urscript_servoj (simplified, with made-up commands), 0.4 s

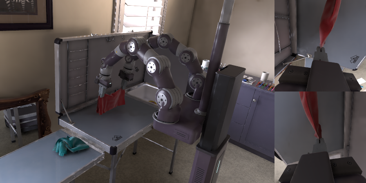R joints -9 37 17 78 0 39 -80, 563 -111 957, 17 2 -99, 99 -1 17, 2. L joints -9 35 20 75 0 40 -80, 563 107 960, 16 -3 -99, -99 -1 -16, 2. Torso joints 716. Base. Camera -389 1166 1580, 51 -78 -37, -81 -58 11
right: servoj([-0.1565, 0.6373, 0.3037, 1.3570, -0.0070, 0.6725, -1.3988])
right: rq_move(249)
left: servoj([-0.1605, 0.6166, 0.3448, 1.3172, 0.0021, 0.6933, -1.4020])
left: rq_move(249)
set_torso([0.716])
set_base([0.000, 0.000, 0.0000])

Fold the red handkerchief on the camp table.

right: servoj([-0.1556, 0.6558, 0.3052, 1.3419, -0.0105, 0.6519, -1.3973])
right: rq_move(244)
left: servoj([-0.1588, 0.6440, 0.3419, 1.2936, 0.0007, 0.6853, -1.4028])
left: rq_move(241)
